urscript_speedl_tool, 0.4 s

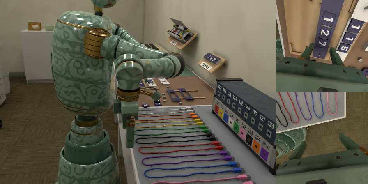R -21 398 702, 0 100 0, 15 0 -99, 110. L 33 517 1619, 0 100 -1, 99 0 14, 55. Base. Camera 557, 1 34 94, 100 -3 0

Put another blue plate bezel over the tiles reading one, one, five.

speedl(in_tool([0.000, 0.000, 0.000, 0.00, 0.00, 0.00]), a=5) # right
rq_move(0) # right
speedl(in_tool([-0.082, 0.126, -0.052, 0.00, 0.00, 0.00]), a=5) # left
rq_move(117) # left
set_base([0.000, 0.000, 0.000])
